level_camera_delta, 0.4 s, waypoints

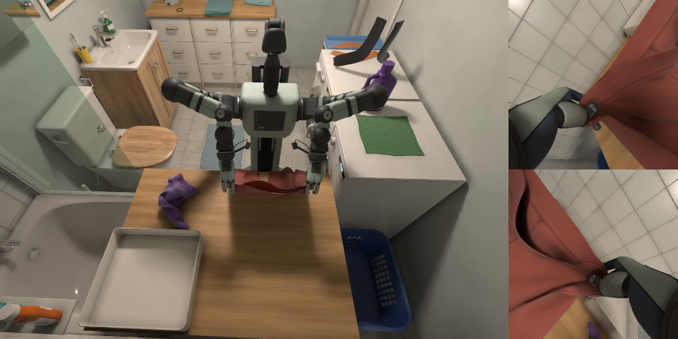R -89 785 485, -1 99 -10, 7 -10 -99, 0, tips 19 57 95, 18 70 108, 4 31 101, -11 56 102. L 205 780 475, -1 99 -10, 13 10 99, 0, tips 20 -58 94, 16 -69 108, 5 -29 99, -10 -56 103. Base. Camera 1821, 0 81 58, 100 0 0

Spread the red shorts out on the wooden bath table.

R499532460497500500501t499514487i499486499m501494495r500500500 L498532460500500500500t499487488i500514499m500502498r500500500 B500500500
